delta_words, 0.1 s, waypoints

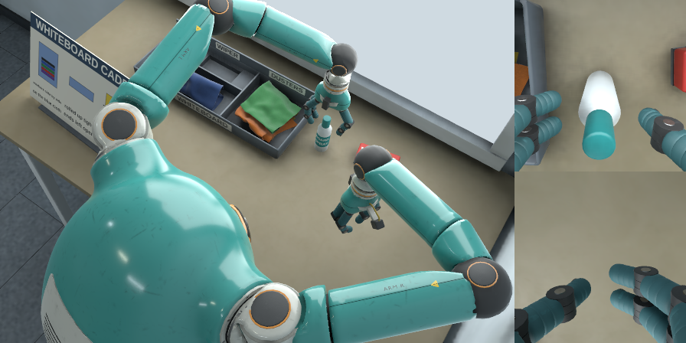R 247 1124 573, 1 100 -1, -92 1 -39, 15, tips 0 -16 145, 12 15 146, -12 15 147. L 211 1161 872, -1 100 -1, 83 0 -56, 61, tips 0 40 145, 12 -39 147, -12 -39 147. Base. Camera 1264, 2 85 53, 100 -3 0

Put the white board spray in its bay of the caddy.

R down 1 open 1t500500500i500501500m500500500 L down 19 tipaway 0 open 1t500500500i500500500m500500500 B500500500
